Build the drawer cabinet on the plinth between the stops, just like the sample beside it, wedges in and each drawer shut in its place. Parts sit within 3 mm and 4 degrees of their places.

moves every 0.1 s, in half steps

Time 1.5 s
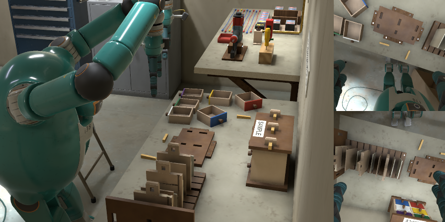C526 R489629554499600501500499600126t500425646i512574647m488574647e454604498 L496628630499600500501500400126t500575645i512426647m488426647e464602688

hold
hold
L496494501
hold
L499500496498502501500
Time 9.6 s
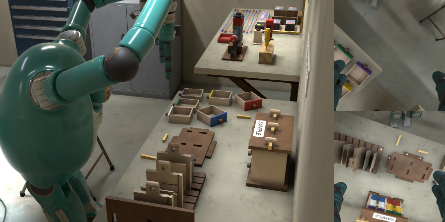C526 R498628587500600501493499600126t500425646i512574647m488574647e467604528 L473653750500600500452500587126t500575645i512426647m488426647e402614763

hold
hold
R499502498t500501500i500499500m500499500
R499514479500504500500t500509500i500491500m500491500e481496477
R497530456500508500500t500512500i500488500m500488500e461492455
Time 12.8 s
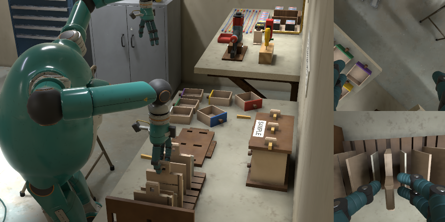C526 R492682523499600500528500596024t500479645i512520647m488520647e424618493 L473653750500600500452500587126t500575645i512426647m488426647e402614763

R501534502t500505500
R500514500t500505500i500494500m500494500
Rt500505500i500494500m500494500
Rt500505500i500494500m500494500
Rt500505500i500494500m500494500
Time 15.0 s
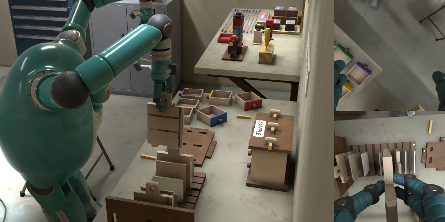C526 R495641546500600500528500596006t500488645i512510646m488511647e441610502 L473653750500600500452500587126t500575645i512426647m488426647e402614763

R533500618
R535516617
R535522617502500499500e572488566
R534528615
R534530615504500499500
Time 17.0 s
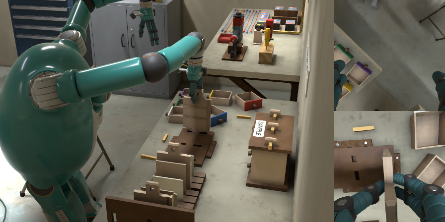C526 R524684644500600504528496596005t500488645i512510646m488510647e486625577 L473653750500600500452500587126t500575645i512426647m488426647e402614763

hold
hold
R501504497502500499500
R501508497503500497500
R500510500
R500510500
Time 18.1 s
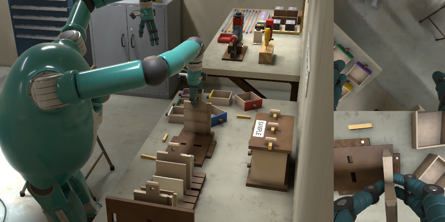C526 R524689644502600505528494596005t500488645i512510646m488510647e487627575 L473653750500600500452500587126t500575645i512426647m488426647e402614763

R500506500
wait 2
R500504500t500515493i500487494m500486494
Rt500501500i500499500m500499500
Rt500499500i500501500m500501500
Rt500498500i500502500m500503500
Rt500497500i500503500m500503500
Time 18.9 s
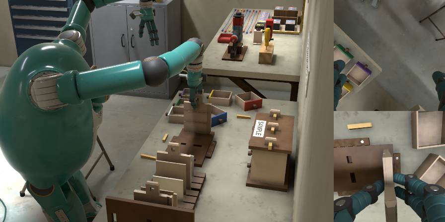C526 R524690644502600505528494596010t500485645i512512647m488513647e487628575 L473653750500600500452500587126t500575645i512426647m488426647e402614763

Rt500494500i500508500m500508500
Rt500493500
Rt500496500
Rt500499500i500502500
hold
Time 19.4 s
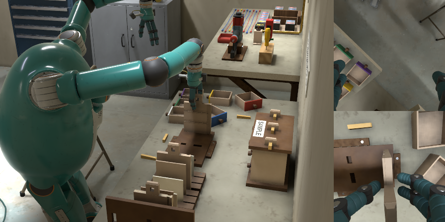C526 R524690644502600505528494596024t500479645i512520647m488520647e487628575 L473653750500600500452500587126t500575645i512426647m488426647e402614763

hold
hold
R499472498e496480499
R499444498e494464500
R499426498
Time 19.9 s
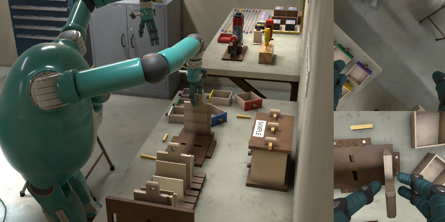C526 R524683643502600505528494596024t500479645i512520647m488520647e486624575 L473653750500600500452500587126t500575645i512426647m488426647e402614763

R497430491500500500500t500502501i500498500m500497500
R492440465t500504499i500496499m500496499
R483462434t500502500i500498500m500498500
R474476403m500499500e489480398
R469480384e479480382
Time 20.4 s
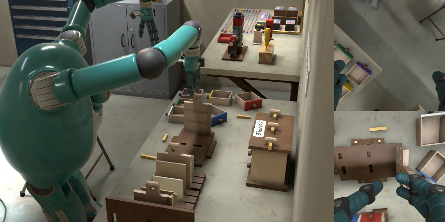C526 R521670630503600506528494596019t500482645i512518647m488518647e484616561 L473653750500600500452500587126t500575645i512426647m488426647e402614763

R466486374498500501500e469486377
R464492375e461494384
R464494375497500503500e452496388
R464494375
R464498375497500503500
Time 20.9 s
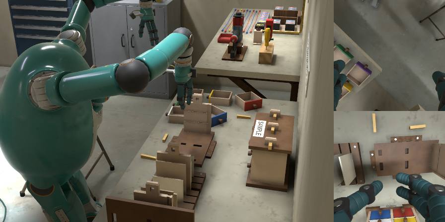C526 R511667596502600504528495596019t500481645i512518647m488518647e472614529 L473653750500600500452500587126t500575645i512426647m488426647e402614763

R467496376
R466498374
R464498375496500501500e414500420
R464498375e409498430
R467498376e409500441
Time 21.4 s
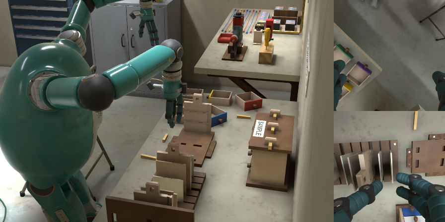C526 R502666564502600503528497596019t500481645i512518647m488518647e450615505 L473653750500600500452500587126t500575645i512426647m488426647e402614763

R467498376499500503500e407502448
R466502374497500503500e409502458
R466504374
R468504375
R468508375498500501500
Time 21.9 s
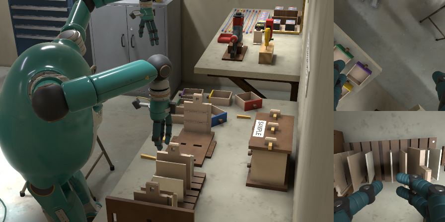C526 R492667526501600501528498596019t500481645i512518647m488518647e425616494 L473653750500600500452500587126t500575645i512426647m488426647e402614763

R469510377
R473510387498500501500
R476510402
R484520436498500501500
R492526467
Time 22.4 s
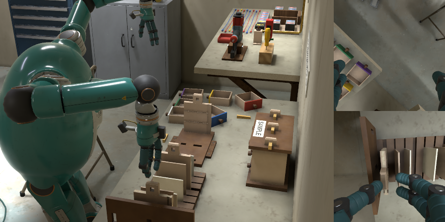C526 R485670498500600501528499596019t500481645i512518647m488518647e410615492 L473653750500600500452500587126t500575645i512426647m488426647e402614763

R498518488
hold
hold
hold
R500530500
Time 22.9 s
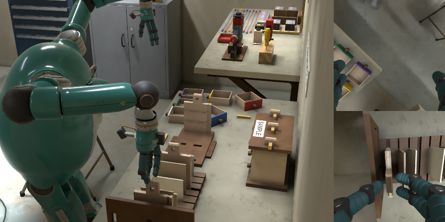C526 R485673497500600500528500596019t500481645i512518647m488518647e410615492 L473653750500600500452500587126t500575645i512426647m488426647e402614763

R500558500
R498568501
R498562501t500504500i500495500m500495500
R500540500t500505500
R500518500t500505500i500494500m500494500
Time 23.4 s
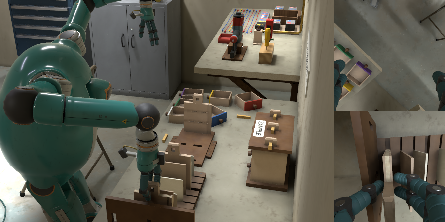C526 R484687497500600500528500596013t500484645i512515647m488514647e411616492 L473653750500600500452500587126t500575645i512426647m488426647e402614763

R500504500498500501500t500505500i500494500m500494500
R500500500t500500499i500494500m500497500
Rt500506498i500495498m500495498
Rt500517492i500488494m500487494
Rt500528485i500482490m500481490
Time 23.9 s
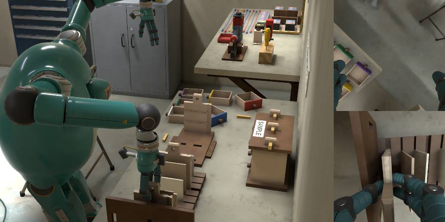C526 R484688497500600499528501596007t500487645i512511647m488511647e411616491 L473653750500600500452500587126t500575645i512426647m488426647e402614763

Rt500529483i500479489m500479489
R500496500m500478489
R498474501i500478489
R494448502
R478428510e470500500
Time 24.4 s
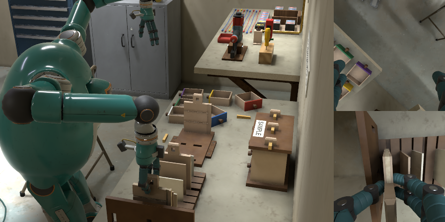C526 R483680497500600499528501596006t500488645i512511646m488511647e410615492 L473653750500600500452500587126t500575645i512426647m488426647e402614763

R456416520e456502501
R442406527
R435402532
R434402540
R438408552
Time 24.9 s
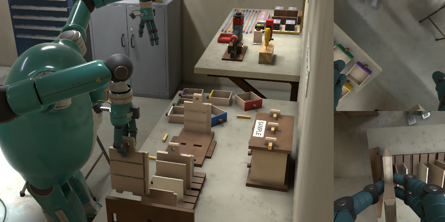C526 R467655506500600499528501596006t500488645i512511646m488511647e397615492 L473653750500600500452500587126t500575645i512426647m488426647e402614763

R453426576503500501500
R470448600
R491476613
R509498620503500501500
R522516622
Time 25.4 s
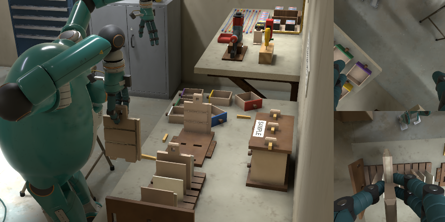C526 R463646535501600500528500596005t500488645i512511646m488511647e404614492 L473653750500600500451500587126t500575645i512426647m488426647e402614763

R528526622
R532530620504500501500
R534530620e621492529
R539532616504500499500
R545532614
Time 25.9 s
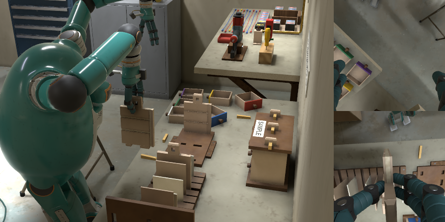C526 R473654567500600502528498596005t500488645i512511646m488511647e436612499 L473653750500600500452500587126t500575645i512426647m488426647e402614763

R551538609
R558538605
R565540598504500499500
R573542593e585518578
R579542586e573516580
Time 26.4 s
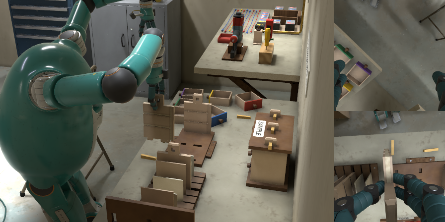C526 R488665592500600503528497596005t500488645i512511646m488511647e466615519 L473653750500600500452500587126t500575645i512426647m488426647e402614763

R584544583
R589546579
R588546575
R582542569
R572538559
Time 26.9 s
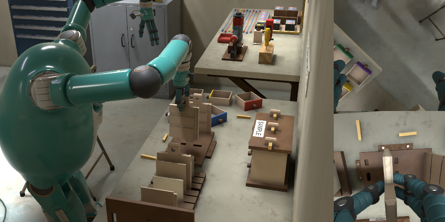C526 R512678615500600503528497596005t500488645i512511646m488511647e482623543 L473653750500600500452500587126t500575645i512426647m488426647e402614763

R549536538t500527485m500477488
R525534517
R510522503
hold
hold
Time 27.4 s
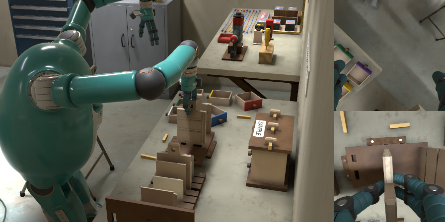C526 R517684618501600503528497596005t500488645i512511646m488511647e485627549 L473653750500600500452500587126t500575645i512426647m488426647e402614763

hold
R500502500
R500506500501500497500
R500510500
R500510500502500499500
R500510500
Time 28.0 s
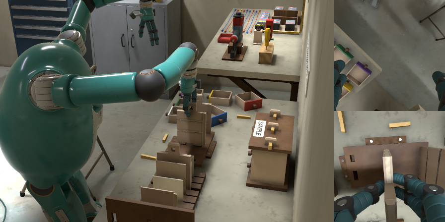C526 R517686619502600504528496596005t500488645i512511646m488511647e485628549 L473653750500600500452500587126t500575645i512426647m488426647e402614763

R500510500e499498498
R500510500
R500508500
R500510500
hold
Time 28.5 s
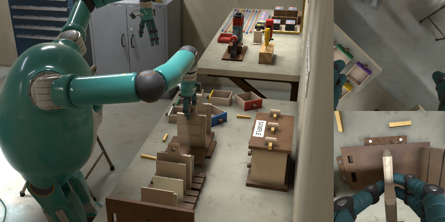C526 R517689619502600504528495596005t500488645i512511646m488511647e485629548 L473653750500600500452500587126t500575645i512426647m488426647e402614763

hold
Rt500524487i500480490m500479490
Rt500511495i500490496m500490496
Rt500499500i500501500m500501500
Rt500498500i500502500m500502500
Rt500498500i500503500m500503500
Rt500497500i500503500m500503500
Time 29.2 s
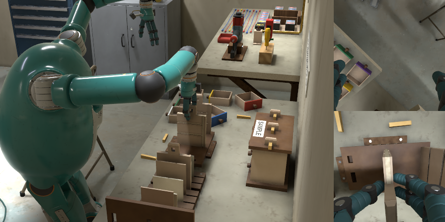C526 R517689619502600504528495596012t500485645i512513647m488514647e485629548 L473653750500600500452500587126t500575645i512426647m488426647e402614763

Rt500493500i500507500m500507500
Rt500494500
hold
hold
hold
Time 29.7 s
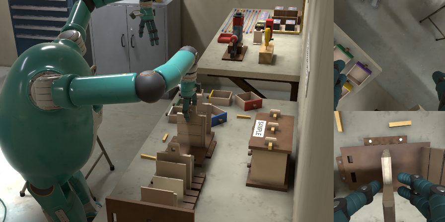C526 R517689619502600504528495596024t500479645i512520647m488520647e485629548 L473653750500600500452500587126t500575645i512426647m488426647e402614763

hold
hold
hold
R500476500
R499450498
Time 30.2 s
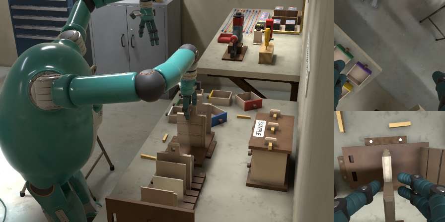C526 R517685619502600504528495596024t500479645i512520647m488520647e485628548 L473653750500600500452500587126t500575645i512426647m488426647e402614763

R499432498
R497428492
R494440470498500501500
R485458446
R477470417498500501500e468478428
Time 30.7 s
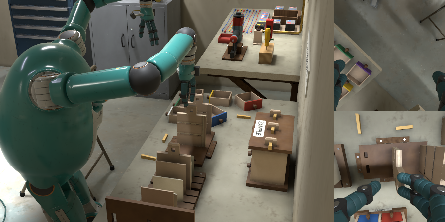C526 R515671612502600504528496596024t500479645i512520647m488520647e482621543 L473653750500600500452500587126t500575645i512426647m488426647e402614763

R470476396496500501500
R464480387
R462486386497500503500
R464492386
R467496384
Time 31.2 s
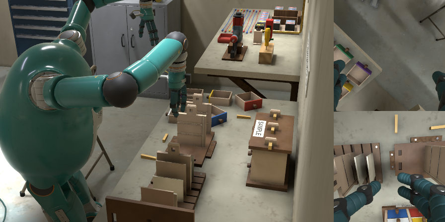C526 R505666579501600502528498596024t500479645i512520647m488520647e467618518 L473653750500600500452500587126t500575645i512426647m488426647e402614763

R471502383496500501500e420494424
R474508386
R480514397
R488522411
R494526441498500501500
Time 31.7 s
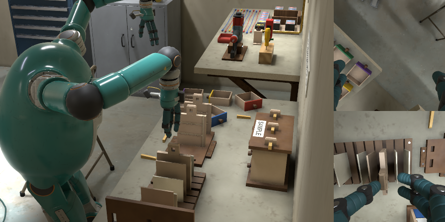C526 R500669551500600500528500596024t500479645i512520647m488520647e446619501 L473653750500600500452500587126t500575645i512426647m488426647e402614763

R496528472
R499518490
hold
hold
hold
hold
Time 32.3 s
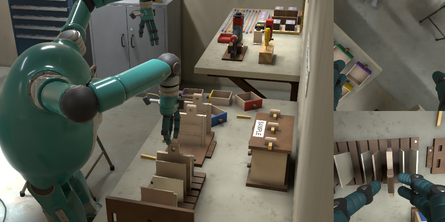C526 R499672549500600500528500596024t500479645i512520647m488520647e443619499 L473653750500600500452500587126t500575645i512426647m488426647e402614763

R501520502
R501538502
R501550502501500502500
R503552501
R501550502
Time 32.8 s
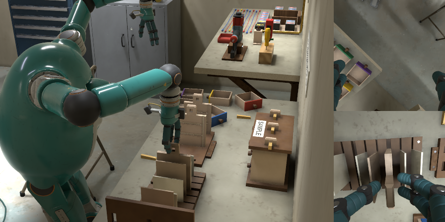C526 R500682549499600500528501596024t500479645i512520647m488520647e444622499 L473653750500600500452500587126t500575645i512426647m488426647e402614763

R500542500t500503501i500495500m500495500
R500526500t500504501m500494500
R500512500t500504501i500495500m500494500
Rt500506500i500494500m500494500
Rt500506500i500494500m500494500
